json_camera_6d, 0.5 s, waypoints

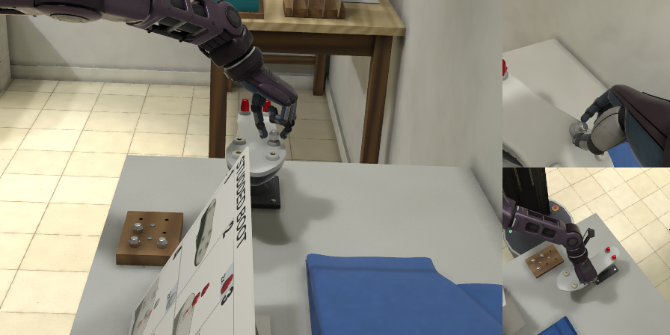R 37 -58 1362, -4 91 42, 100 4 2, 10, tips 12 24 104, 14 56 105, 6 37 60, -8 33 54, -18 33 48. Base. Camera 1499, 4 -90 -43
{"arm": {"position": [0.037, -0.058, 1.362], "rotation": [-0.004, -0.423, 0.906, 0.999, 0.036, 0.021], "gripper": 0.010, "thumb": [0.012, 0.024, 0.104], "index": [0.014, 0.056, 0.105], "middle": [0.006, 0.037, 0.060], "ring": [-0.008, 0.033, 0.054], "little": [-0.018, 0.033, 0.048]}, "base": [0.000, 0.000, 0.000]}

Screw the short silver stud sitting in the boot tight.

{"arm": {"position": [0.036, -0.057, 1.362], "rotation": [-0.003, -0.429, 0.903, 0.999, 0.033, 0.018], "gripper": 0.000, "thumb": [0.010, 0.040, 0.102], "index": [0.019, 0.040, 0.101], "middle": [0.006, 0.037, 0.059], "ring": [-0.008, 0.033, 0.054], "little": [-0.017, 0.033, 0.047]}, "base": [0.000, 0.000, 0.000]}
